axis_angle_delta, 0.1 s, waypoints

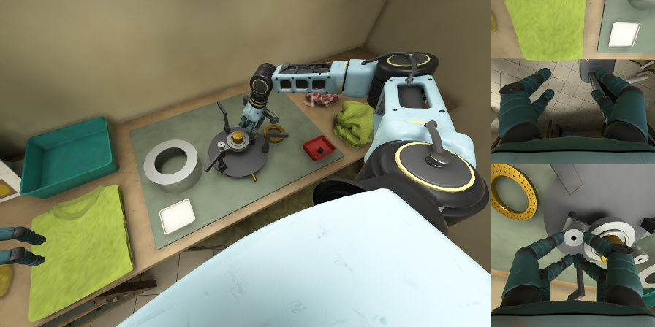R 500 -324 133, 15 8 -99, -31 95 3, 21, tips 19 -18 130, 19 19 131, -19 5 127, -19 -5 127. L 346 294 313, 0 -3 -100, -11 -99 2, 62, tips 19 39 131, 19 -39 131, -19 -39 131, -19 39 131. Base. Head -34 59. Camera 110 -38 664, 43 -29 -86, -56 -83 0

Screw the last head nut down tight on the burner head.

right position: 0.0 0.0 -0.2; rotation: -0.55 -0.83 0.07 0.5; gripper: 0.6; thumb: 0.0 2.1 -0.9; index: 0.0 -3.3 -1.7; middle: 0.0 -1.8 -1.0; ring: 0.0 1.8 -1.0
left position: 0.0 0.1 0.0; gripper: 6.2; thumb: 0.0 0.0 0.0; index: 0.0 0.0 0.0; middle: 0.0 0.0 0.0; ring: 0.0 0.0 0.0
base: 0.0 0.0 0.0
head: 0.3 -0.6
